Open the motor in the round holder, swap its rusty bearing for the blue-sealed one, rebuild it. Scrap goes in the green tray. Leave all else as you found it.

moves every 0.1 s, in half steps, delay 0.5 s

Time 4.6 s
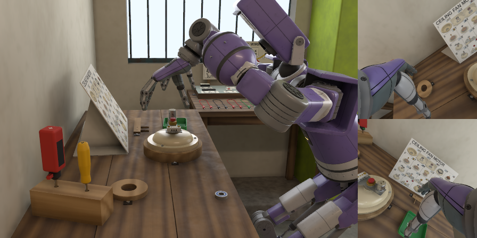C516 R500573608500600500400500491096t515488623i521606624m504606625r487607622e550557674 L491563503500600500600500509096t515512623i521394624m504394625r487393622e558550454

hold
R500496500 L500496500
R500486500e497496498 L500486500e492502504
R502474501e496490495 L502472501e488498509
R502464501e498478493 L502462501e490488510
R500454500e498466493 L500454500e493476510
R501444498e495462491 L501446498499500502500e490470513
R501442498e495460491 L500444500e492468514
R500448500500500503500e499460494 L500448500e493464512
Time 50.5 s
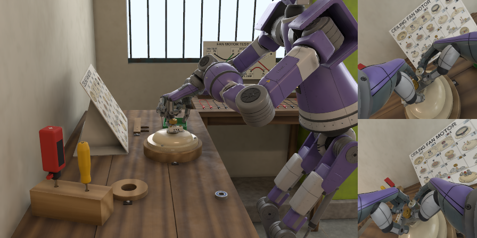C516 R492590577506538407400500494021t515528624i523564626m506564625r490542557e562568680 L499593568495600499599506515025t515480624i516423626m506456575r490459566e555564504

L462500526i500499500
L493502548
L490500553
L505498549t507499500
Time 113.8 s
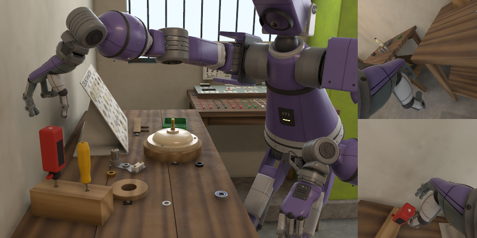C516 R422557461500600500403500523062t515508625i524586626m506585625r490540566e494523513 L567629443498600497562503579024t517480606i516426608m506457574r490460566e658595469

R500526493
R500554490e473534522
R500572493
R499572502498500499500
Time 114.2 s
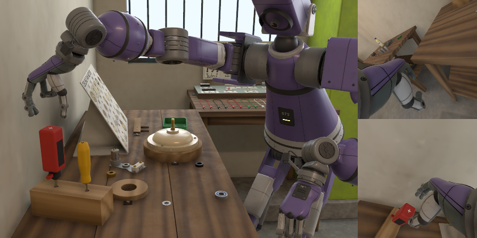C516 R422557461500600500403500523062t515508625i524586626m506585625r490540566e495523512 L567629443498600497562503579024t517480606i516426608m506457574r490460566e658595469

R500558500
R500536500
R501526498
R500520500
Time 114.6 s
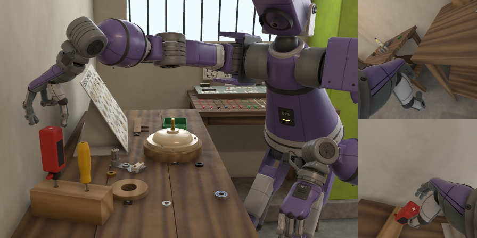C516 R422568460500600500403499523062t515508625i524586626m506585625r490540566e490529516 L567629443498600497562503579024t517480606i516426608m506457574r490460566e658595469

R500512500
Rr500500501
hold
hold
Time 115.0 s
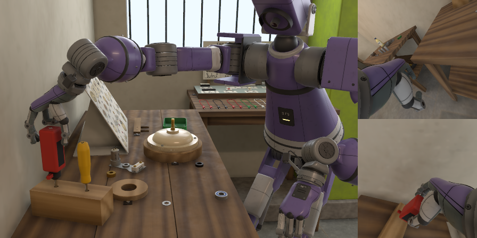C516 R422575460500600499403500523062t515508625i524586626m506585625r490540566e487534519 L567629443498600497562503579024t517480606i516426608m506457574r490460566e658595469

Rt500505500i500496500m500495501
hold
Rm500495500
Rt500499500i500496500m500495500
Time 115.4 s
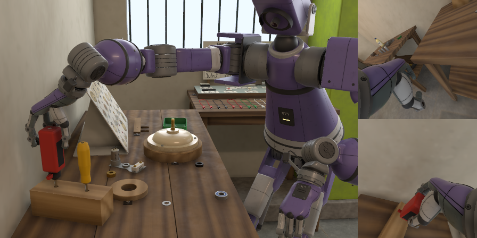C516 R422576460500600499403500523062t515508625i524586626m506585625r490541565e486535519 L567629444498600497562503579024t517480606i516426608m506457574r490460566e658595469

Rt500498500i500496500m500494500
Ri500495500m500495500
Ri500494500m500495500
Ri500494500m500494500
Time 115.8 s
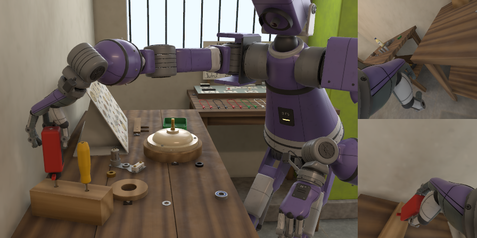C516 R422576460500600499403500523055t515511625i524582626m506580626r490541566e486535519 L567629444498600497562503579024t517480606i516426608m506457574r490460566e658595469

Ri500494500
Ri500493500m500499500
Ri500493500
R501502498i500493500
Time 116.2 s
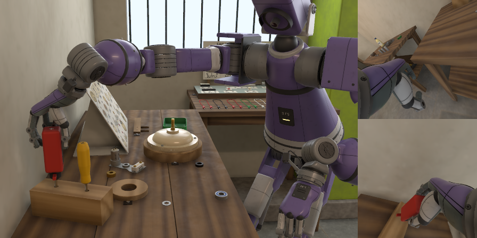C516 R422576460500600499403500523050t514509625i524576626m506574626r490541566e486535519 L567629444498600497562503579024t517480606i516426608m506457574r490460566e658595469

Ri500493500
Ri500493500
Rt502517498i499492497m500492497r500500499
Rt503534493i497485494m499484494r500500497
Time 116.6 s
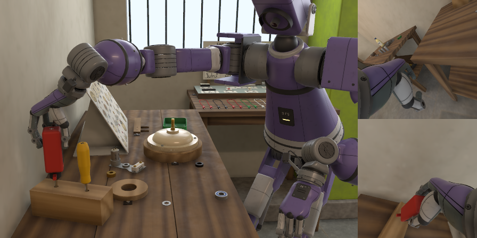C516 R422576460500600499403500523047t514509625i524568626m506573626r490541566e486535519 L567629444498600497562503579024t517480606i516426608m506457574r490460566e658595469

Rt505546487i496480491m499479492
Ri496479492r500500497
Rt504544487i496476491m500478492r500500497
R501498498
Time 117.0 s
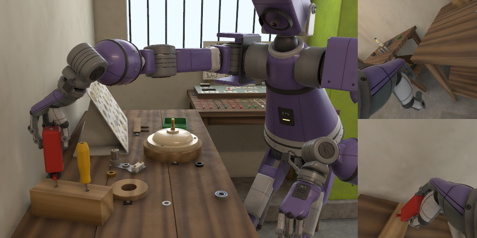C516 R422576460500600499403500523044t514509624i525564626m506572626r490541566e486535519 L567629444498600497562503579024t517480606i516426608m506457574r490460566e658595469

Rr500500497
R501494498
R501490498
R501482498r500501497
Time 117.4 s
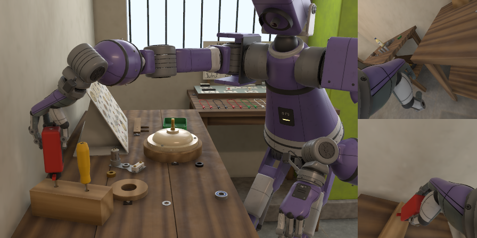C516 R422576460500600499403500523040t514513624i523564626m506571625r490541562e486535519 L567629444498600497562503579024t517480606i516426608m506457574r490460566e658595469

R502466501
R502452501
R502446501r500501498
R500446500
